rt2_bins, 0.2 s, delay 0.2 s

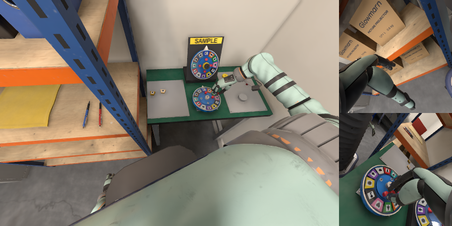R 329 -433 391, 0 -1 -100, 41 91 -1, 4, tips 13 29 104, 20 44 105, 5 48 105. L 177 243 81, 0 0 -100, -100 0 0, 81, tips 13 10 103, 18 -89 104, 3 -90 105. Base. Camera 100 -30 902, 39 -22 -89, -42 -91 4

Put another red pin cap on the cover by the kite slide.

0 126 137 119 129 128 140 255 127 128 128 128 128 128 128 128 128 128 128 128 128 128 128 0 128 128 128 128 128 128 128 128 128 128 128 128
